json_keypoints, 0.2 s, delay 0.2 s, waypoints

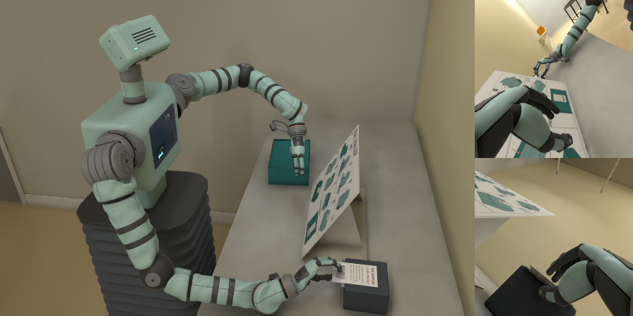R 587 -173 76, 84 39 -37, 34 15 93, 17, tips 13 24 104, 18 55 105, 3 53 105. L 447 194 162, 2 -5 -100, -29 96 -5, 36, tips 13 -15 104, 18 -63 105, 4 -64 105. Base. Camera 578 -1044 922, -23 84 -49, 97 22 -7
{"right": {"points": [486.2, -219.5, 121.0, 580.9, -175.9, 58.7, 593.7, -170.1, 93.4], "thumb": [12.9, 24.4, 104.3], "index": [17.7, 55.4, 105.3], "middle": [3.1, 53.4, 105.0]}, "left": {"points": [445.1, 200.2, 282.1, 439.0, 221.1, 160.8, 455.2, 167.9, 163.6], "thumb": [12.9, -15.3, 104.5], "index": [17.8, -63.1, 105.4], "middle": [3.7, -64.0, 105.1]}, "base": [0.0, 0.0, 0.000]}

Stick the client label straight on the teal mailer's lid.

{"right": {"points": [488.0, -219.2, 122.3, 584.8, -175.2, 65.3, 593.3, -171.2, 88.2], "thumb": [13.1, 29.7, 104.1], "index": [17.7, 46.8, 105.2], "middle": [3.1, 45.2, 105.1]}, "left": {"points": [444.1, 200.2, 282.1, 439.1, 220.0, 160.8, 454.9, 168.0, 163.8], "thumb": [12.6, -15.2, 104.5], "index": [17.8, -64.0, 105.3], "middle": [3.7, -63.5, 105.1]}, "base": [0.1, -0.7, 0.000]}
